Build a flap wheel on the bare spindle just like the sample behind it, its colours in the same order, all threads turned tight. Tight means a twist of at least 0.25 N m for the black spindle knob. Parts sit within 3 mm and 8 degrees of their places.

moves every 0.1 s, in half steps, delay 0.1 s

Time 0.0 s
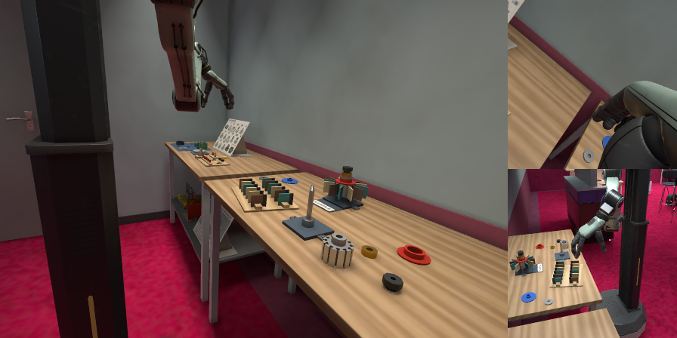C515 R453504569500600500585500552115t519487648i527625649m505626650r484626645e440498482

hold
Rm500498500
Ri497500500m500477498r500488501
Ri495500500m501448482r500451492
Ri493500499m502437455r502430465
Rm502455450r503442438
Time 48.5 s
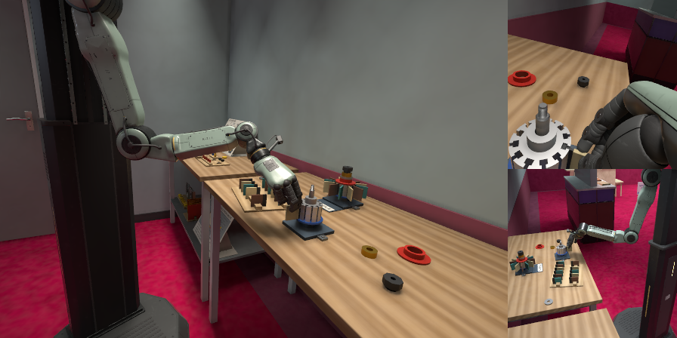C515 R535574424542591505525494403000t519546649i531565650m508566649r486552567e415535439

R497498521500534500500
R498498522500532500500
R498500520501528503500
R498498511501512503500
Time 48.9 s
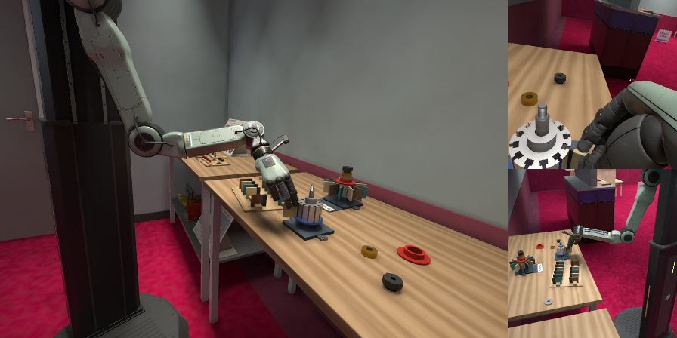C515 R534574428542590496504494400000t519546649i531565650m508566649r486552567e422532443

R501498503500494500500
R499500495500486500500
R499498495500486500500
R499498497500492500500
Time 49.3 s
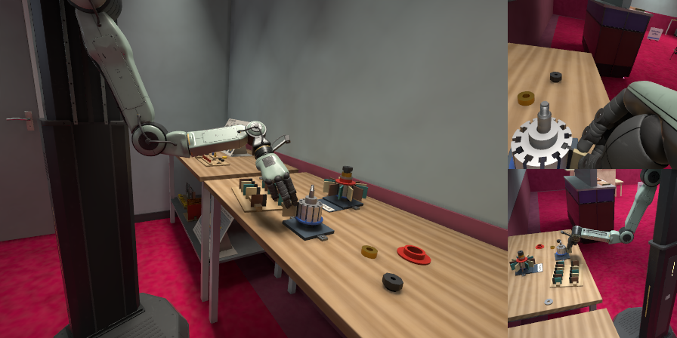C515 R534573428542591497507494400000t520546649i531565650m508566649r486552567e420533442

hold
hold
Rt501508498i499495499m500497499
Rt500499500i500499500m500499500
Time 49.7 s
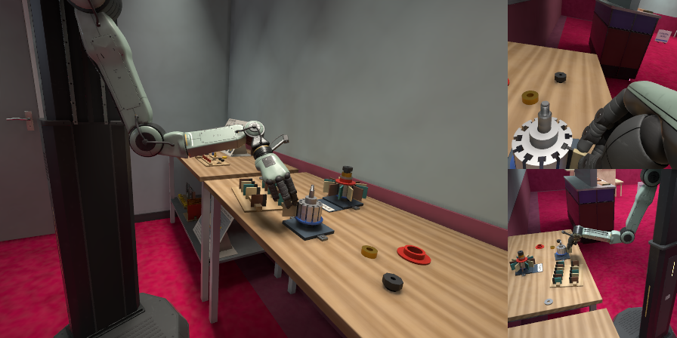C515 R534573428542591498509494401000t520546649i531565650m508566649r486552567e419533442

Ri500501500m500501500
hold
Rt500500499i500501500m500502500
Rt500499500i500501500
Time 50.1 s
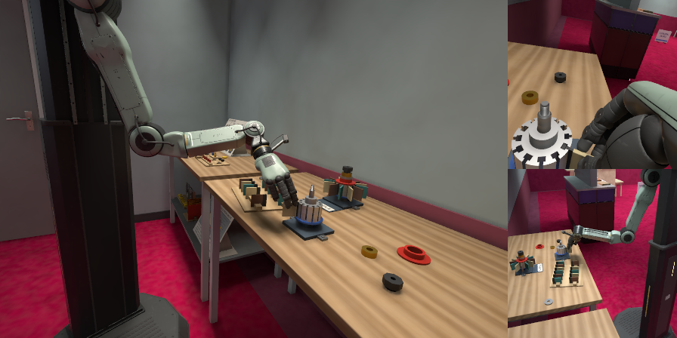C515 R534573428542591498509494401004t520544649i531567650m508567650r486552567e419533442

Rt500495500i500505500m500505500r500500501
Ri500506499r500498506
Rt500497500r500497508
Ri500502500r500497508
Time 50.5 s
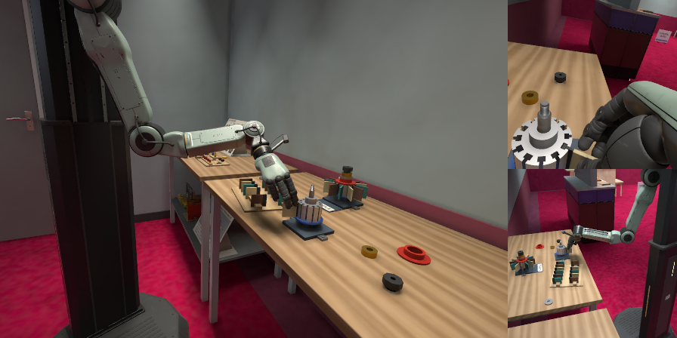C515 R534573428542591498509494401013t519540649i531572650m508572650r487550571e419533442

R500490500r500499506
R500470500r500500504
R492462514499498502500
R475470538498494503500
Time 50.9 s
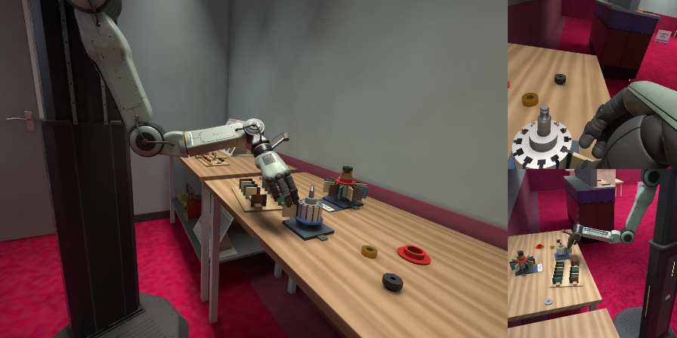C515 R534569428542591498509493401014t519539649i531573650m508572650r487548579e419533442

R460486560496492502500
R449504574495490504500
R444516581494488506500
R445520584493488503500
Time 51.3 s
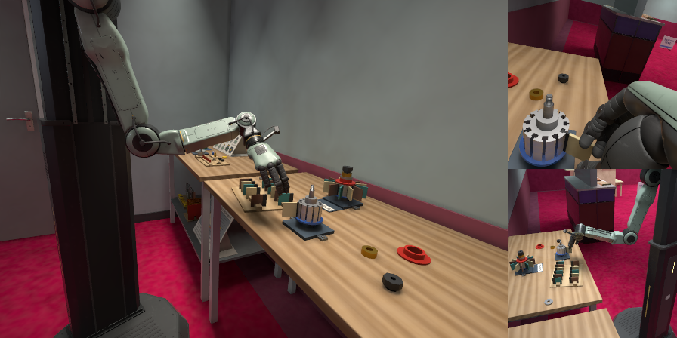C515 R524567443539592498516491402014t519539649i531573650m508572650r487548579e412535445

R446522582495490504500
R448524579495490504500
R457526563495490504500
R473528542
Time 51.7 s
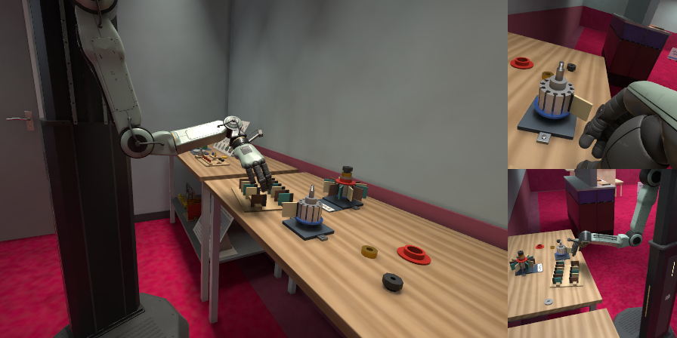C515 R512572460538593496524486404014t519539649i531573650m508572650r487548579e406536446

R488520521501496503500
R496510507
hold
hold
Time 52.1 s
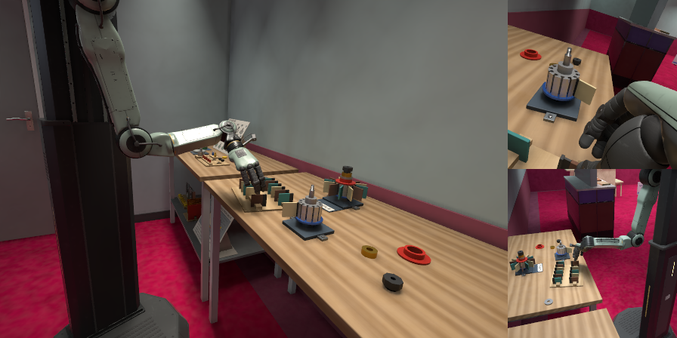C515 R509576464536593497527486405014t519539649i531573650m508572650r487548579e405536447

hold
R498518499
R498536499
R500536500
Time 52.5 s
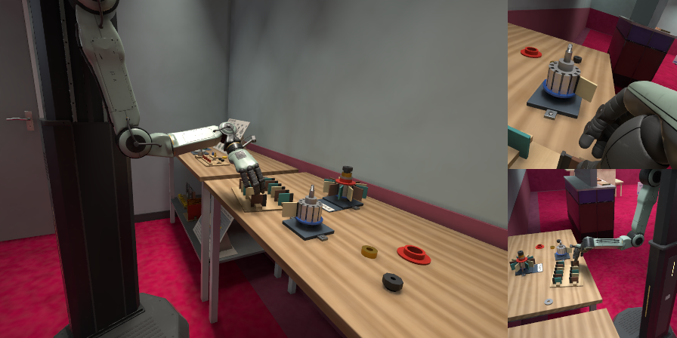C515 R509580464536593497527486405014t519539649i531573650m508572650r487548579e405536446

R500528500
hold
R500504500
hold
